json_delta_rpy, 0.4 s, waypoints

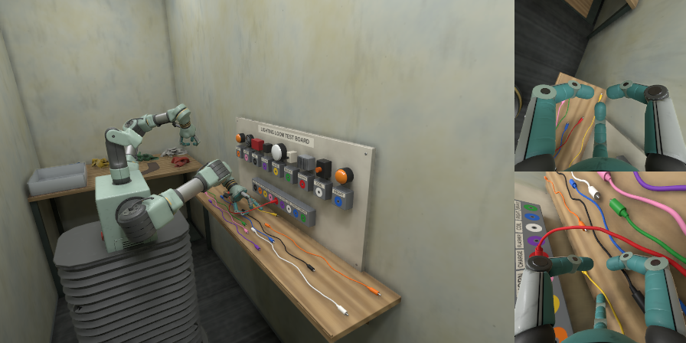R 551 -22 32, 24 -78 -58, 5 61 -79, 65, tips 0 -19 133, 16 9 132, -71 43 146. L 435 482 286, 29 51 -81, 40 71 58, 21, tips 0 19 133, 16 -9 133, -16 -9 133. Base. Camera -1 -1140 640, 44 84 -31, 88 -48 -4

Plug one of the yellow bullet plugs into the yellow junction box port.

{"right": {"position": {"x": -26.7, "y": -1.0, "z": -1.5}, "rotation": {"roll": -0.2, "pitch": 0.7, "yaw": -0.1}, "grip": 0.42, "thumb": {"thumb_x": 0.0, "thumb_y": -0.3, "thumb_z": 0.7}, "index": {"index_x": 0.0, "index_y": -0.1, "index_z": 0.1}, "middle": {"middle_x": 7.5, "middle_y": -2.7, "middle_z": 5.0}}, "left": {"position": {"x": 0.3, "y": 0.3, "z": -0.3}, "thumb": {"thumb_x": 0.0, "thumb_y": 0.2, "thumb_z": 0.1}, "index": {"index_x": 0.3, "index_y": -0.1, "index_z": 0.2}, "middle": {"middle_x": -0.3, "middle_y": -0.1, "middle_z": 0.2}}, "base": {"forward": 0.2, "left": 0.0, "turn_left": 0.0}}
